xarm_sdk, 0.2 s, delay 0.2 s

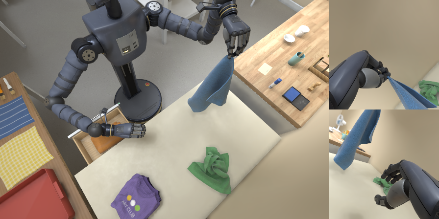R 524 -235 1002, 32 57 -75, 54 54 64, 44, tips 15 17 124, 21 76 125, 4 77 126, -12 77 121, -27 79 109. L 616 186 1365, 54 -25 -81, -73 34 -59, 0, tips 13 -50 122, 22 -51 126, 3 -46 123, -13 -47 122, -28 -49 110. Base. Camera 780 -290 1839, -29 26 -92, 63 77 2
right.set_servo_cartesian([524.3, -235.4, 1002.2, 139.4, -7.8, 141.7])
right.set_gripper_position(389)
right.move_thumb(15.4, 17.4, 124.3)
right.move_index(20.9, 76.1, 125.1)
right.move_middle(4.0, 76.5, 125.5)
right.move_ring(-12.4, 76.9, 121.5)
right.move_little(-27.2, 78.9, 109.4)
left.set_servo_cartesian([615.7, 185.7, 1365.2, -143.6, 0.1, -115.2])
left.set_gripper_position(0)
left.move_thumb(13.0, -50.0, 122.1)
left.move_index(22.3, -51.4, 125.9)
left.move_middle(2.8, -45.6, 123.2)
left.move_ring(-12.7, -46.8, 121.9)
left.move_little(-27.6, -48.5, 109.5)
base.move(0.0, 0.0, 0.0)

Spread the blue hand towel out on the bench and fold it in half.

right.move_thumb(15.5, 17.1, 124.3)
right.move_index(20.9, 75.9, 125.9)
right.move_middle(4.1, 76.7, 125.6)
right.move_ring(-12.4, 76.7, 121.5)
right.move_little(-27.2, 78.8, 109.4)
left.set_servo_cartesian([615.8, 185.8, 1365.1, -143.6, 0.0, -115.2])
left.move_thumb(19.6, -78.4, 105.3)
left.move_index(18.8, -30.0, 115.3)
left.move_middle(4.9, -39.0, 119.2)
left.move_ring(-12.7, -47.1, 121.9)
